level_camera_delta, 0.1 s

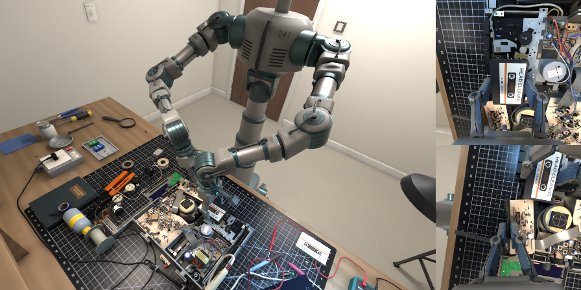R -14 647 535, 38 91 -19, -45 0 -89, 8. L 49 659 420, 17 98 1, -61 11 -79, 63. Base. Camera 710, 7 65 76, 99 -10 0

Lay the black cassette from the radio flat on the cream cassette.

R500500500500500500497 L502477499500500500492
